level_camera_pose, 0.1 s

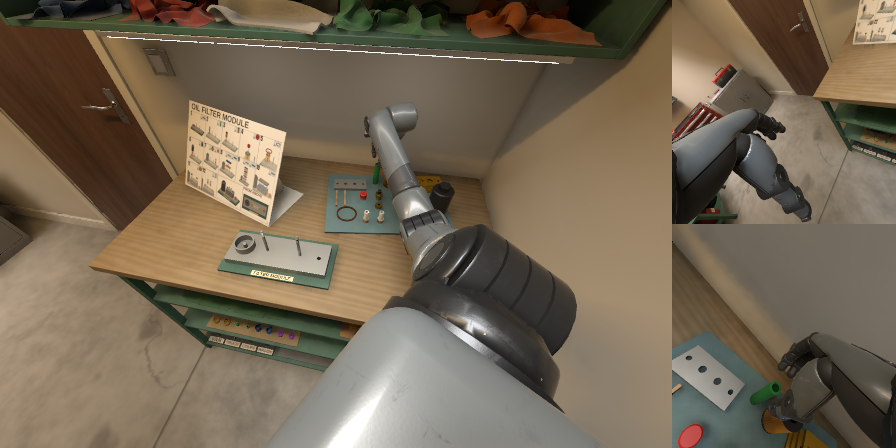R 150 507 764, 0 100 0, -7 0 100, 42, tips 16 17 123, 26 76 125, 6 75 125, -13 40 67. L -548 370 47, 0 100 0, 74 0 -67, 96, tips 17 13 122, 29 -106 123, 6 -107 125, -18 -107 121. Base. Head -48 48. Camera 624, 0 74 67, 100 0 0
R538627441500600500493500600042t500500500i500500500m500500500r500500500 L363592262500600500574500433096t500500500i500500500m500500500r500500500 B500500500 E500500

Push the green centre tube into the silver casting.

R537630441500600500493500600034t500504500i500495500m500495500r500500499
